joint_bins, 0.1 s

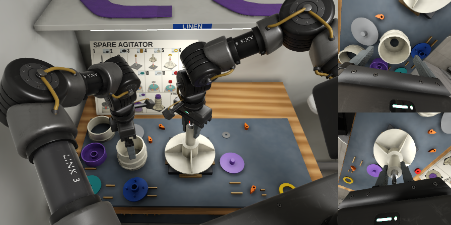R joints 113 -3 -120 90 -60 23 -115, 517 -14 155, 0 -1 -100, 88 47 0, 33. L joints 109 16 -128 89 -58 19 -113, 576 180 119, -1 0 -100, -100 9 1, 110. Torso joints 696. Base. Camera 27 221 814, 65 -22 -73, -34 -94 -2

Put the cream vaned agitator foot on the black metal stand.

126 128 127 127 129 127 127 50 128 128 128 127 128 128 128 254 128 128 128 128
